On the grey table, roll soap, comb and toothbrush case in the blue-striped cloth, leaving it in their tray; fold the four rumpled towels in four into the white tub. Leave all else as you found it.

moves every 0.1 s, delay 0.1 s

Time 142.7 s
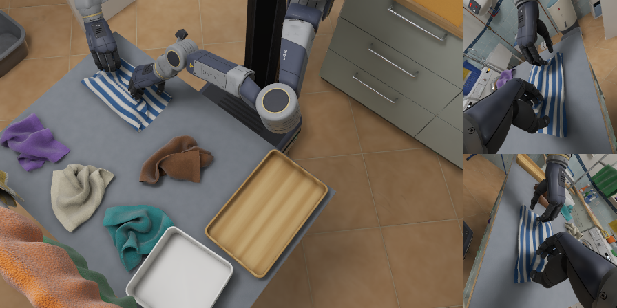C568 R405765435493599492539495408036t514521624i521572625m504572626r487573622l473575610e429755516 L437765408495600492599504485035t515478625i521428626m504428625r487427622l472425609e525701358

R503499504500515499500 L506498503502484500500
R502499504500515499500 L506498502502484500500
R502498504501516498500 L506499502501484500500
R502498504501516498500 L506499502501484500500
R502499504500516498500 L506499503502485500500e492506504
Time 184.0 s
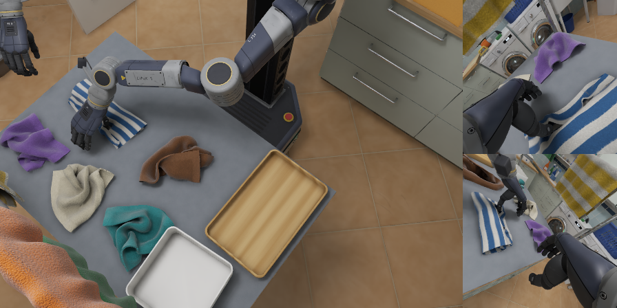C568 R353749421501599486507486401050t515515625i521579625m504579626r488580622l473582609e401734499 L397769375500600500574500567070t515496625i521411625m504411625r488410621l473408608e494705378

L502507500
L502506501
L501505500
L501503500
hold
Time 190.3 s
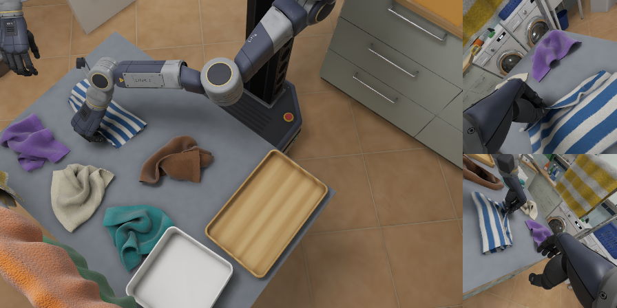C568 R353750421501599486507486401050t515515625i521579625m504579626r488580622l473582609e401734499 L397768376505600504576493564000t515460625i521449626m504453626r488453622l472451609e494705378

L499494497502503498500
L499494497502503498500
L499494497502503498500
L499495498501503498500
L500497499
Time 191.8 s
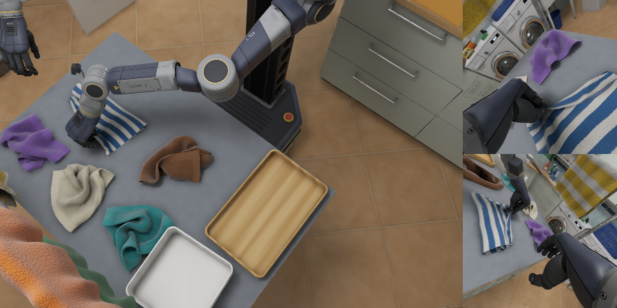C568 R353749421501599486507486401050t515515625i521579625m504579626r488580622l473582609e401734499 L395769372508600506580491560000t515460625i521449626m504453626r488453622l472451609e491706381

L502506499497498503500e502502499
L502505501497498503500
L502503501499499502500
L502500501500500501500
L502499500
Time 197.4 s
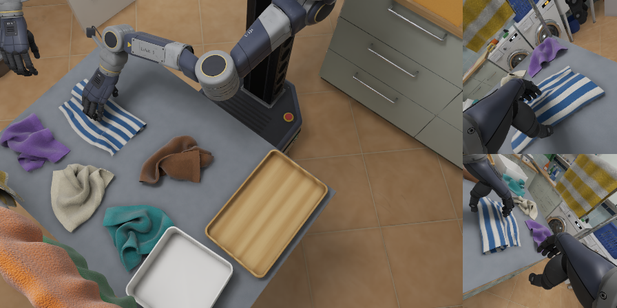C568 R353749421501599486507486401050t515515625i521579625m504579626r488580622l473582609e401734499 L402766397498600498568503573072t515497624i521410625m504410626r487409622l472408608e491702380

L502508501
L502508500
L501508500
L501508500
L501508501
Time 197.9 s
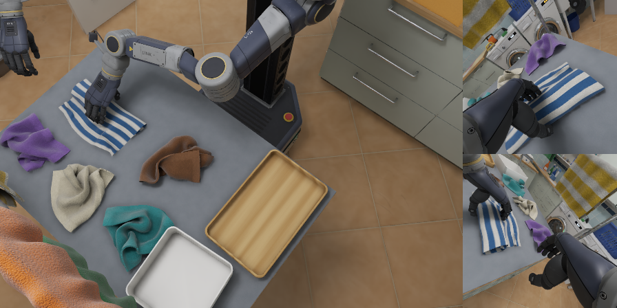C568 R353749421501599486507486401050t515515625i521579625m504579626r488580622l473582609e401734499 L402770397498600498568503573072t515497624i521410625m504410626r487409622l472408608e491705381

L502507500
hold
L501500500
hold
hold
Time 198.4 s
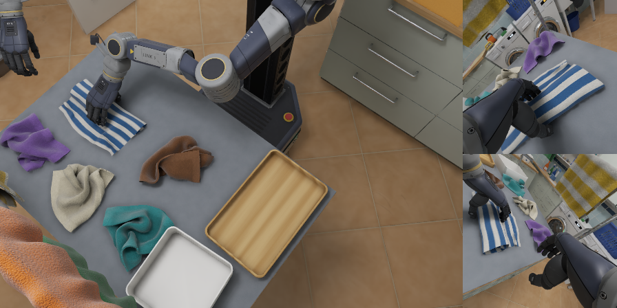C568 R353749421501599486507486401050t515515625i521579625m504579626r488580622l473582609e401734499 L402773397498600498568503573072t515497624i521410625m504410626r487409622l472408608e491707381

Lt500495500i500505500m500504500r500504500l500504501
Lt500487500i500513500m500512500r500512500l500512501
Li500513500m500512500l500513501
Lt500489500i500512500m500512500r500512500l500511500
Lt500490500i500512500m500513500r500512500l500511500
Lt500499500i500501500m500503499r500505500l500503500
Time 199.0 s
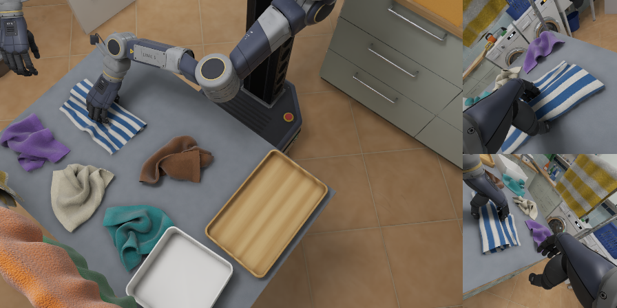C568 R353750421501599486507486401050t515515625i521579625m504579626r488580622l473582609e401734499 L402773397498600498568503573053t515488625i521420625m504421626r487422622l472422610e491707381

Lt500491499i500503499m501502498r500503499
Lt500482498i500506499m501503498l500499500
Lt501479498i500509499m500505499
Lt501479497r500503500
Lm500506499
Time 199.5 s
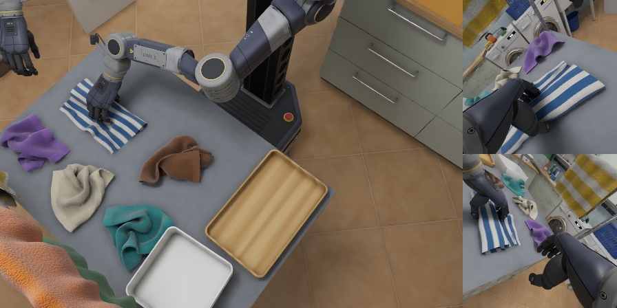C568 R353749421501599486507486401050t515515625i521579625m504579626r488580622l473582609e401734499 L402773397498600498568503573052t516489625i521422625m504423625r487425622l472426610e491707381

Lr500504500
Lt500479497i500511498l500501500
hold
hold
L502497500
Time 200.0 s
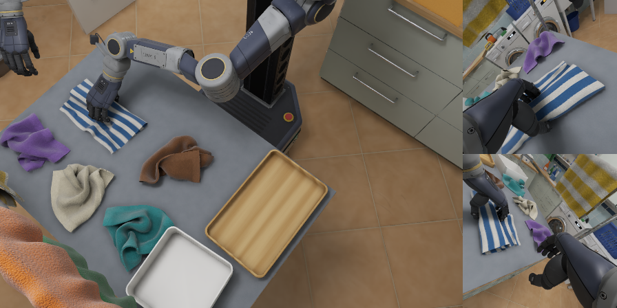C568 R353749421501599486507486401050t515515625i521579625m504579626r488580622l473582609e401734499 L402773397498600498568503573051t516489624i521422625m504423626r487425622l472427610e491707381

L502494500
L501492500
L501491500
L501491500
L502491500
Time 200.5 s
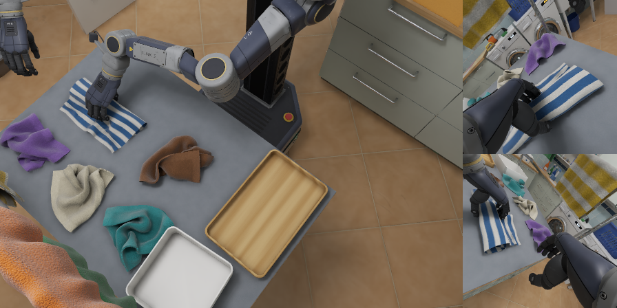C568 R353749421501599486507486401050t515515625i521579625m504579626r488580622l473582609e401734499 L402770397498600498568503573051t516489624i521422625m504423626r487425622l472427610e491706381

L502491501e498492500
L502490501500499500500e499493500
L502486501e499494500
L503484500501498500500e498493500
L503482500501498500500
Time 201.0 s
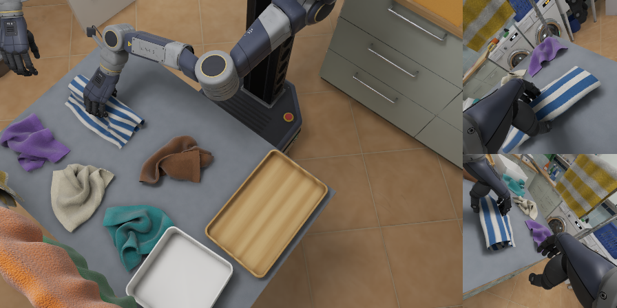C568 R353749421501599486507486401050t515515625i521579625m504579626r488580622l473582609e401734499 L403764397498600498567503574051t516489624i521422625m504423626r487425622l472427610e491702380

L504482500500498500500
L504482501500498500500
L503482500500497500500
L503482500
L503483501500498500500
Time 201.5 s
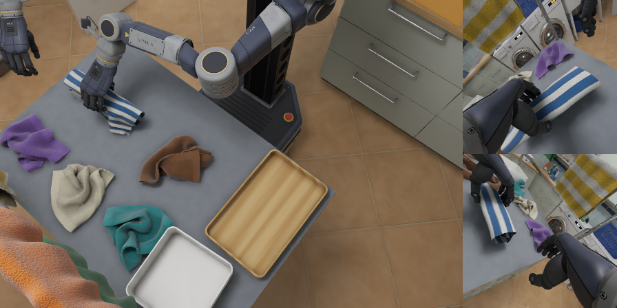C568 R353750421501599486507486401050t515515625i521579625m504579626r488580622l473582609e401734499 L404755397498600498563503577051t516489624i521422625m504423626r487425622l472427610e491698380

L503483501500498500500
L503484501500498500500
L503490500e500493500
L502496500
hold
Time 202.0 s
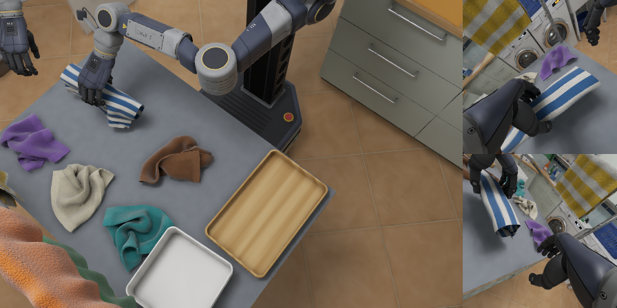C568 R353749421501599486507486401050t515515625i521579625m504579626r488580622l473582609e401734499 L405748397498600497561503579051t516489624i521422625m504423626r487425622l472427610e491694379

hold
hold
hold
hold
hold
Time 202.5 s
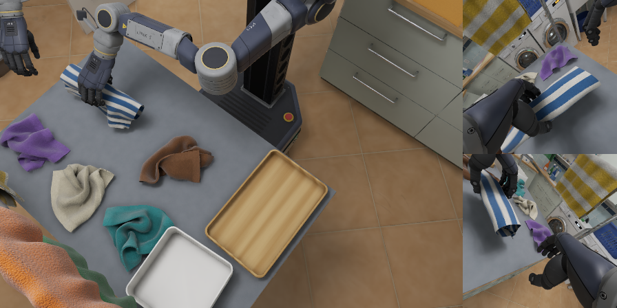C568 R353750421501599486507486401050t515515625i521579625m504579626r488580622l473582609e401734499 L405748397498600497561503579051t516489624i521422625m504423626r487425622l472427610e491694380

hold
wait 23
L507495497500497500500
L513490494500495500500
L518486491501493500500
L521485490501491500500
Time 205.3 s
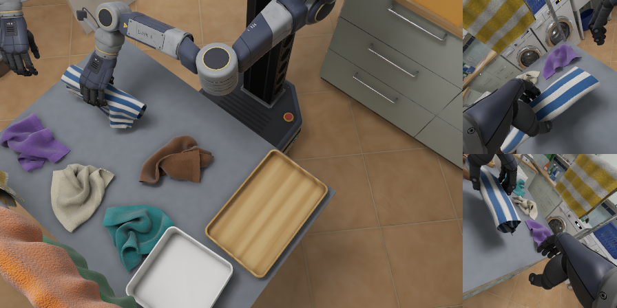C568 R353750421501599486507486401050t515515625i521579625m504579626r488580622l473582609e401733499 L407747396498600497558503581051t516489624i521422625m504423626r487425622l472427610e492693378

Re499500499 L523484489500490500500e509491491
L523485488500490500500e510489491
Re498498501 L525488487500489500500
L527491485500488499500
L527494484500487499500
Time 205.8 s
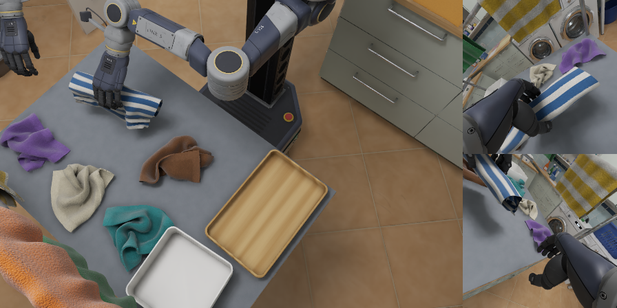C568 R353750421502599486507486401050t515515625i521579625m504579626r488580622l473582609e401734499 L419739389498600497542503591051t516489624i521422625m504423626r487426622l472427610e498689373

L527498484500486500500
L527498483500486500500
L528498483500486499500e514501490
L528499483500486499500e513490492
L528499483500486500500e514479493
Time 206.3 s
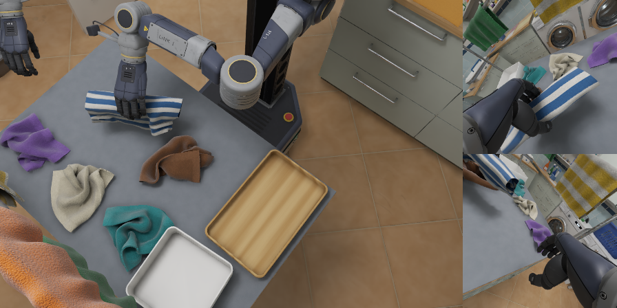C568 R353750421501599486507486401050t515515625i521579625m504579626r488580622l473582609e401733499 L433738380499600497517503598051t516489624i521422625m504423626r487426622l472427610e505689367

L527498484500487500500e515475494
L527498484501487500500e516475495
L528498483501486500500e517475496
L528498483500486500500e516482496
L527498483500486499500e515487496
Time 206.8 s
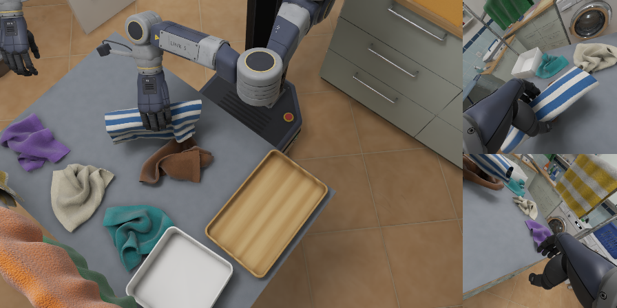C568 R353749421501599486507486401050t515515625i521579625m504579626r488580622l473582609e401733499 L448738371500600497491503600051t516489624i521422625m504423626r487426622l472427610e514676364

L527499484500486499500e514485498
L528499483500486500500e516488497
L528499483500487500500e517496495
L527500483500487500500e517500494
L526502484500488500500e517502494
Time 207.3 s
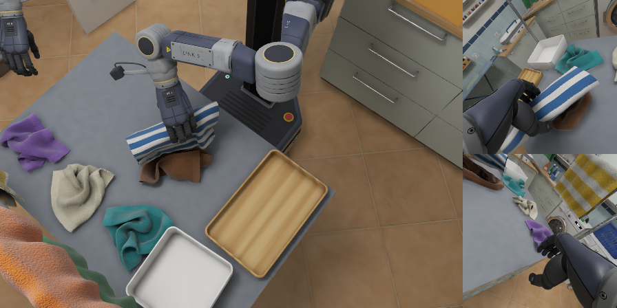C568 R353750421501599486507486401050t515515625i521579625m504579626r488580622l473582609e401733499 L462737362501600497466503594051t516489624i521422625m504423626r487426622l472427610e523670362

L525504484500488500500e516502495
L524504485500489500500
L524504485500489500500
L524505485500489500500
L524505484500489500500e514495499
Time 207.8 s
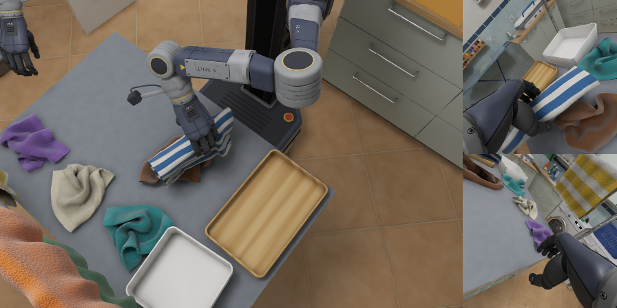C568 R353750421501599486507486401050t515515625i521579625m504579626r488580622l473582609e401733499 L475740353501600497446503584051t516489624i521422625m504423626r487426622l472427610e533671359

L524505484500489500500e512487502
L523506485500489500500e512493500
L522508487500490500500e512502498
L517510489500493500500
L512511492500495500500
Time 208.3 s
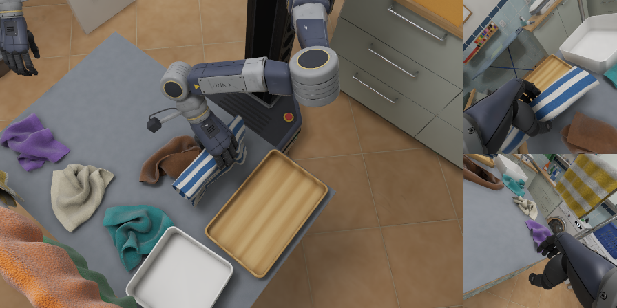C568 R353749421501599486507486401050t515515625i521579625m504579626r488580622l473582609e401733499 L488744345502600498430503571051t516489624i521422625m504423626r487426622l472427610e540669358

L509512495500497500500
L507513496500498500500
L506514497
L505514497
L506514497
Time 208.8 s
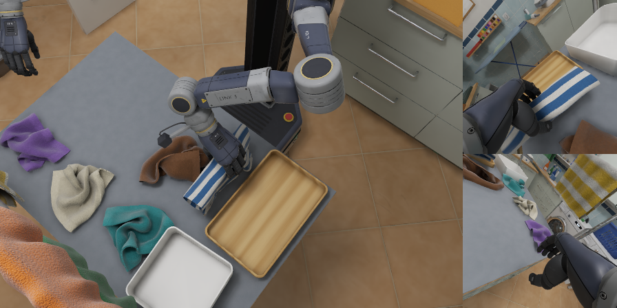C568 R353749421501599486507486401050t515515625i521579625m504579626r488580622l473582609e401733499 L492751341502600498426503567051t516489624i521422625m504423626r487426622l472427610e543673357

L507513497500499501500
L508511496e502504499
L508509495
L508507494
L509506494
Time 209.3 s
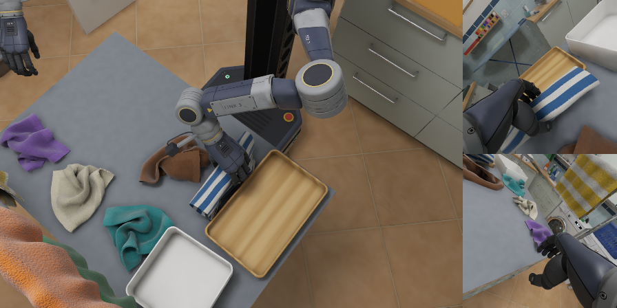C568 R353749421501599486507486401050t515515625i521579625m504579626r488580622l473582609e401733499 L495758339502600498426503567051t516489624i521422625m504423626r487426622l472427610e545676356

L510505494
L510504494
L510504494
L510504494
L510503494
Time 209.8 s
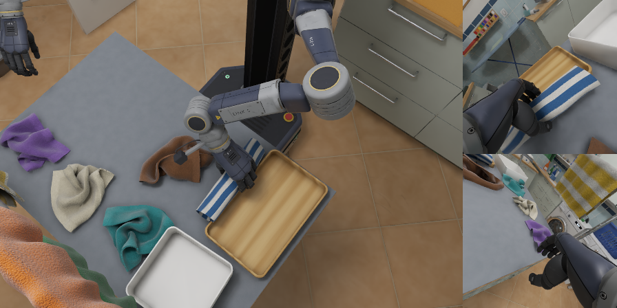C568 R354749421501599486507486401050t515515625i521579625m504579626r488580622l473582609e401733499 L500761335502600498426503567051t516489624i521422625m504423626r487426622l472427610e549678356

L510503493
L510503493
L510503494
L506501497
hold
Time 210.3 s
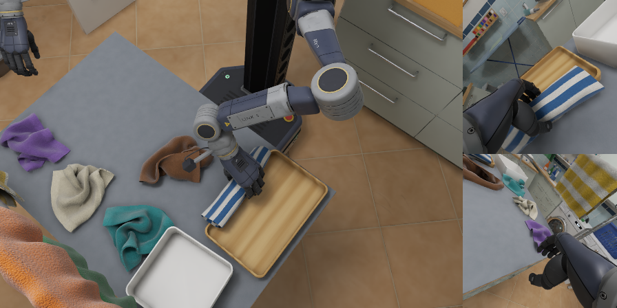C568 R354749421501599486507486401050t515515625i521579625m504579626r488580622l473582609e401733499 L505763331502600498426503567051t516489624i521422625m504423626r487426622l472427610e553679356

L501499500
hold
hold
hold
hold
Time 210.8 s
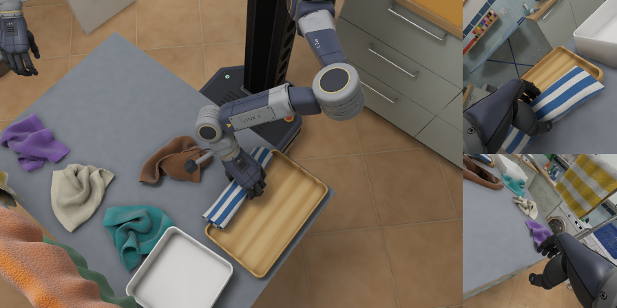C568 R353749421501599486507486401050t515515625i521579625m504579626r488580622l473582609e401733499 L505764331502600498426503567051t516489624i521422625m504423626r487426622l472427610e554679356

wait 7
L504500498
L508501495
L510501493500501500500
L511501493
L511501493
